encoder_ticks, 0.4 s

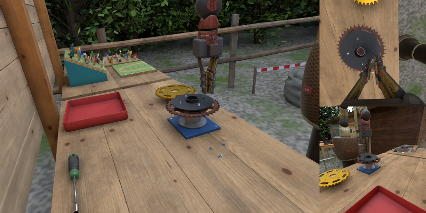R joints -12 26 34 81 0 38 -100, 628 124 159, 0 0 -100, -93 -38 0, 8. Torso joints 393. Base. Camera 711 877 435, 12 -90 -41, -99 -9 -8
1914,2346,2439,2971,2047,2477,908,8,393,0,0,2048

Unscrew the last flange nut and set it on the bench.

1806,2334,2444,2986,2053,2470,1249,6,393,0,0,2048
